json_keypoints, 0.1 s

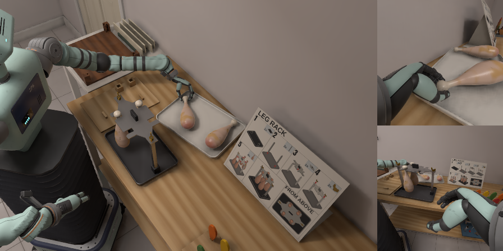R 342 -275 250, -33 50 -80, 84 55 0, 46, tips 12 10 105, 18 68 105, 4 69 105. L 552 437 27, 21 -67 -71, -95 -30 1, 21, tips 12 -23 104, 18 -56 105, 3 -57 105. Base. Camera 815 -722 1262, -13 62 -77, 98 20 0
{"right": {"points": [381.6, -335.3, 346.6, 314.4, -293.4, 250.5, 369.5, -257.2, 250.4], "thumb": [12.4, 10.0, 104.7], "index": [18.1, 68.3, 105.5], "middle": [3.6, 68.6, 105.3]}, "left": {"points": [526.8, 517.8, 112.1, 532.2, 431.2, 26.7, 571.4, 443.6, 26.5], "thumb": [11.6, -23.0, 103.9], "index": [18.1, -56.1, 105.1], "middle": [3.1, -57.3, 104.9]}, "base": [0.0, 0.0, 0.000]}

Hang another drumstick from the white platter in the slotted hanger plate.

{"right": {"points": [381.5, -335.4, 346.5, 314.4, -293.3, 250.5, 369.4, -257.2, 250.5], "thumb": [12.6, 9.4, 104.6], "index": [18.1, 68.5, 105.5], "middle": [3.7, 68.6, 105.2]}, "left": {"points": [531.7, 504.3, 141.0, 541.1, 430.2, 46.2, 566.1, 438.2, 46.1], "thumb": [15.3, -45.5, 96.0], "index": [17.1, -42.4, 100.9], "middle": [3.6, -49.3, 102.2]}, "base": [0.0, 0.1, 0.000]}
